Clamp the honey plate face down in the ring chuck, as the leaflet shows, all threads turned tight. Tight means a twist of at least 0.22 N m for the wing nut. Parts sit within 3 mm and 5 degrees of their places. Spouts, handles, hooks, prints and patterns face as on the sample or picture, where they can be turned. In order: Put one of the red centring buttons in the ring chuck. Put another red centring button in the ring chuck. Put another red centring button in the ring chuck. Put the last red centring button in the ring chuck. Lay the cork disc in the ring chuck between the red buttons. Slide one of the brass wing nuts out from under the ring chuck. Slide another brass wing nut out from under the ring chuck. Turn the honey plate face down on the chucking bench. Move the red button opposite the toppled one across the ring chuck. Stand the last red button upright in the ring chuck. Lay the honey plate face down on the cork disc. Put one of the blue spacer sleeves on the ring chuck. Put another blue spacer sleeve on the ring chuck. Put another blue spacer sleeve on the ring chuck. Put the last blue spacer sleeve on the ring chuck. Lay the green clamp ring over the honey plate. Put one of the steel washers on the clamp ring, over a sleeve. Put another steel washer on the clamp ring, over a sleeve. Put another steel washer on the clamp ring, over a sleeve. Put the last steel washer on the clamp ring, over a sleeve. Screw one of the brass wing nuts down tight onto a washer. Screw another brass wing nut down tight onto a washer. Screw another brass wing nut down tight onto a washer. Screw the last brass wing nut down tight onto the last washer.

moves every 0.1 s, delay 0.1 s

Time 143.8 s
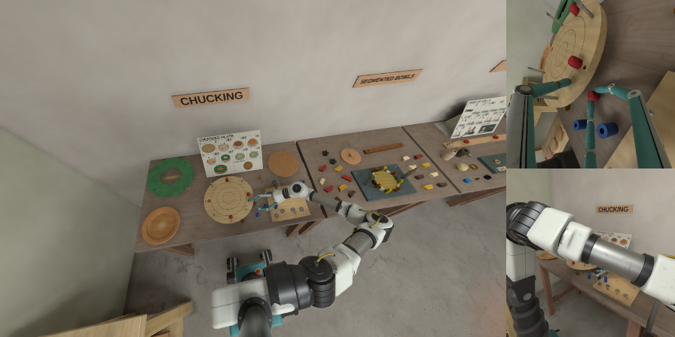C558 R500747343418557496557582503044t500449700i515508700m484508700e626681292 E490558

Rt500511499m503500497
Rt500510499m503499498
Ri497500499
Rm503499499
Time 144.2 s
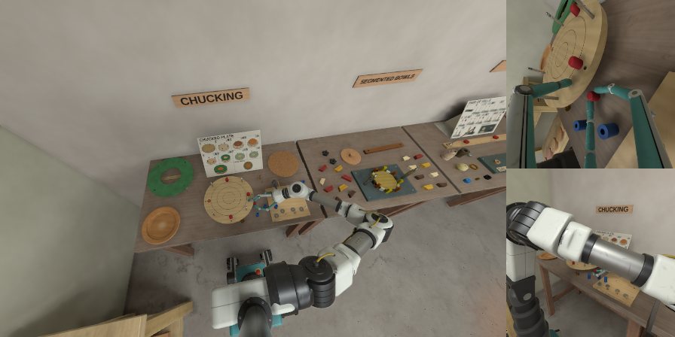C558 R500746343418557496557582503042t500451699i514507698m484508698e626681292 E490558

hold
hold
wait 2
R506498498
R513494498
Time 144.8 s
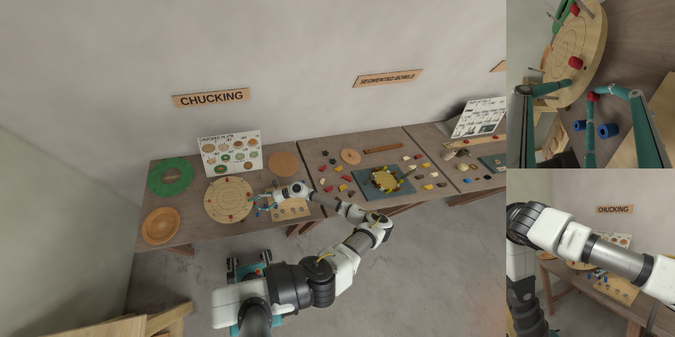C558 R500746343418557496557582503042t500451699i514507698m484508698e626681292 E490558

R517486498
R517478498t500510499i494498498m506498499
R511468498t500509499i490496497m510496498
R505460498t500509499i489494497m512494497
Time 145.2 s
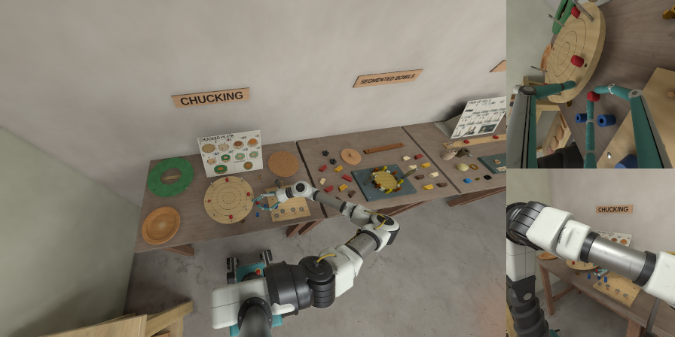C558 R505742342418558496558582503036t500461698i514507698m484508698e629678289 E490558

R501455499t500508499i487494496m513494496
R495454498t500507500i486495496m514494496
R481463499t500505499i484495495m516495495
R463475498m516495495
